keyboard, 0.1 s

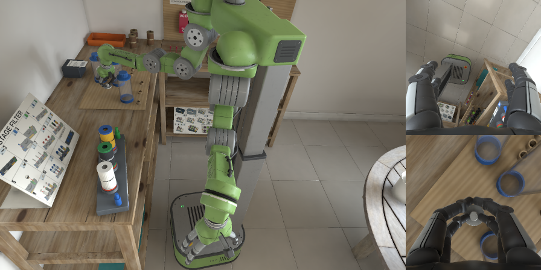R -520 867 1349, -27 91 31, 71 -3 70, 0, tips 18 -7 146, 18 7 145, -18 16 146, -18 -14 147. L 77 742 329, 0 100 0, -92 0 -40, 126, tips 18 74 147, 18 -74 147, -18 -74 147, -18 74 147. Base. Camera 965, 5 68 73, 100 -8 0

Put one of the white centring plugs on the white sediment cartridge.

R> r11 s22 q3 l1
